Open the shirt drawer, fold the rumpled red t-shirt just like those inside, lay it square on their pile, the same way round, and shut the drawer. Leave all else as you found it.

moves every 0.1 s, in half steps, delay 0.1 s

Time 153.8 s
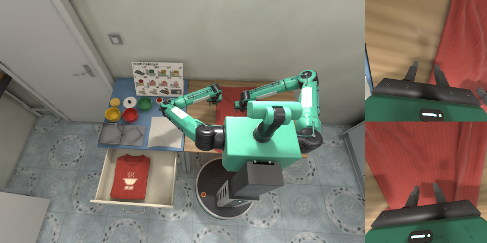C563 R595845441500600503600500494038e672738433 L545845462500600503600500494044e463780417

R473500428 L522500567e548496529
R443504448 L519502551e542496523
R425510453 L517510543
R423506457 L517506543
R425506455 L517506543
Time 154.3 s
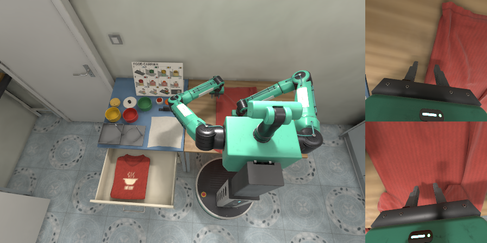C563 R585846424500600500600500494038e663741435 L551846480500600504600500494044e475779424

R427506455 L519506543
R427506455 L519506543
R427506457e426524501 L519504543
R425506455e420522497 L519504545504500500500
R425506457 L517504545
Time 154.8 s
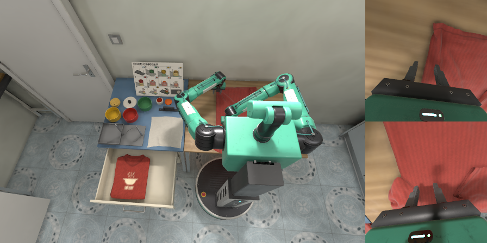C563 R565848412500600500600500494038e642749436 L556848492500600504600500494044e486780429

R427506455 L517506543
R429506454 L519506543
R427506457e435542480 L519504543
R427506457e444562473 L519504543
R427506455e458582467 L521506545
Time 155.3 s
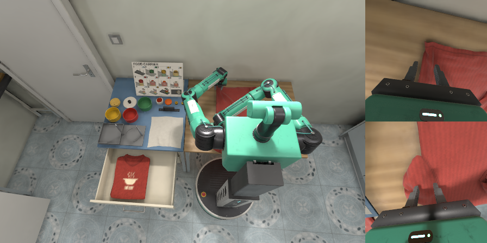C563 R544850400500600500600500494038e622758433 L560850505501600505600500494044e499778433

R431504458e463588460 L519506541
R458502473e478558471 L512500523
Re495520490
R500498498 L500498498
hold
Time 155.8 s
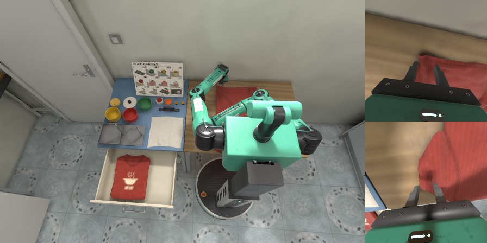C563 R531851392500600500600500494038e613774425 L563852514501600506600500494044e510776436

hold
hold
hold
L500496496
hold
L500496496
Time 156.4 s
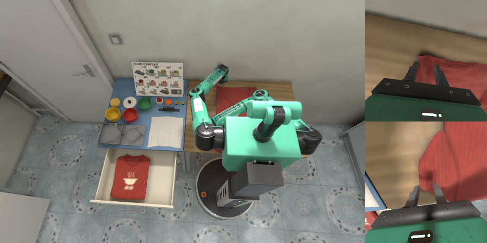C563 R530851392500600500600500494038e614774426 L563852514501600506600500493044e510777436

hold
hold
R498514500 L500512498
R492528503e499532486 L500528498500498500500
R490534501e503548478 L500534496
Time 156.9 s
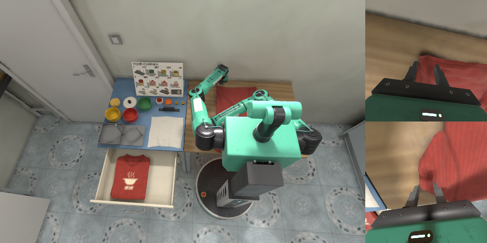C563 R530853393500600500600500494038e613774425 L563853513501600506600500494044e510777436

R492532501502500500500e501538480 L500530498
R496518500 L502516498
hold
hold
hold
R500500498
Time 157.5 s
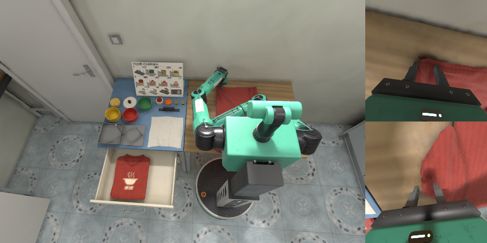C563 R528859393500600500600500494038e613781421 L563859513501600506600500494044e513779435

L502500496
R502502498 L502502496
R502504498 L500504498
R502504498 L500502498
R502502498 L502502498
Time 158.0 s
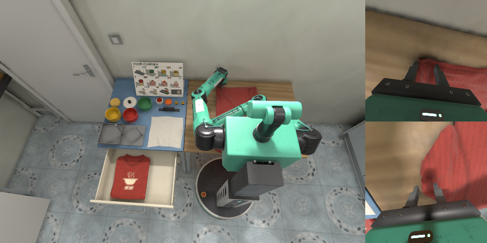C563 R528860393500600500600500494038e613782421 L562860514501600506600500494044e514780434

R502502498 L502502498
hold
L502498496
hold
hold
R502500498500500500497 L502496498500500502497
